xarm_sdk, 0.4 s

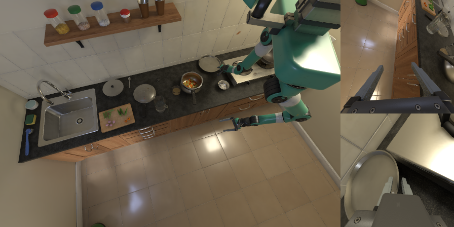R 129 -539 206, 15 -67 -73, -81 34 -48, 24. L 58 204 318, 65 6 -76, 59 -67 45, 80. Base. Camera 398 673 1389, 10 -40 -91, -97 -25 0
right.set_servo_cartesian([129.5, -538.7, 205.8, -146.2, -29.2, -130.9])
right.set_gripper_position(257)
left.set_servo_cartesian([57.9, 203.9, 318.3, 149.2, -28.0, 57.0])
left.set_gripper_position(850)
base.move(0.0, 0.0, 0.0)

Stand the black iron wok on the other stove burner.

right.set_servo_cartesian([133.5, -514.3, 258.7, -146.3, -29.2, -130.9])
left.set_servo_cartesian([57.9, 204.0, 318.4, 149.2, -28.0, 57.0])
